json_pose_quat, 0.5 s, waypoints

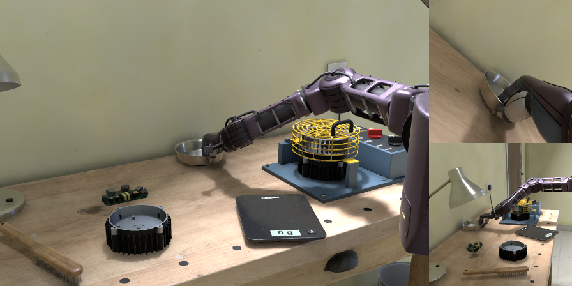R 596 -514 26, 27 -29 -92, 61 -68 40, 0, tips 13 35 104, 17 45 106, 1 45 105, -11 46 101, -23 52 91. Camera 211 835 549, 25 -91 -32, -97 -26 0
{"arm": {"position": [0.596, -0.514, 0.026], "rotation": [0.190, 0.914, 0.350, 0.076], "gripper": 0.000, "thumb": [0.013, 0.035, 0.104], "index": [0.017, 0.045, 0.106], "middle": [0.001, 0.045, 0.105], "ring": [-0.011, 0.046, 0.101], "little": [-0.023, 0.052, 0.091]}}

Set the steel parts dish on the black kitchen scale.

{"arm": {"position": [0.595, -0.514, 0.071], "rotation": [0.190, 0.915, 0.348, 0.076], "thumb": [0.018, 0.069, 0.082], "index": [0.016, 0.023, 0.094], "middle": [0.004, 0.034, 0.099], "ring": [-0.010, 0.042, 0.100], "little": [-0.023, 0.051, 0.091]}}
